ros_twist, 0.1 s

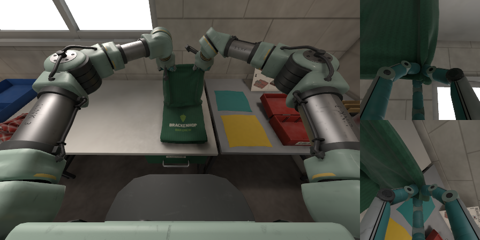R 765 -114 1158, 72 0 -69, 37 -85 37, 4, tips 0 -10 146, 7 5 146, -11 1 147. L 765 68 1158, 72 0 -69, -36 86 -37, 5, tips 0 10 145, 11 -2 143, -5 -9 144. Base. Head 0 49. Camera 107 0 1466, 66 0 -75, 0 -100 0

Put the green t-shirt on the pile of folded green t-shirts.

right_twist: {linear: {x: -0.086, y: -0.001, z: -0.084}, angular: {x: 0.00, y: 0.05, z: 0.00}}
right_gripper: {position: 0.044}
right_thumb: {thumb_x: 0.000, thumb_y: 0.000, thumb_z: 0.000}
right_index: {index_x: 0.000, index_y: 0.000, index_z: 0.000}
right_middle: {middle_x: 0.000, middle_y: 0.000, middle_z: 0.000}
left_twist: {linear: {x: -0.087, y: 0.000, z: -0.090}, angular: {x: 0.00, y: 0.07, z: 0.00}}
left_gripper: {position: 0.033}
left_thumb: {thumb_x: 0.000, thumb_y: 0.000, thumb_z: 0.000}
left_index: {index_x: 0.000, index_y: 0.000, index_z: 0.000}
left_middle: {middle_x: 0.000, middle_y: 0.000, middle_z: 0.000}
cmd_vel: {linear: {x: 0.000, y: 0.000}, angular: {z: 0.00}}
head: {pan: 0.00, tilt: 0.00}
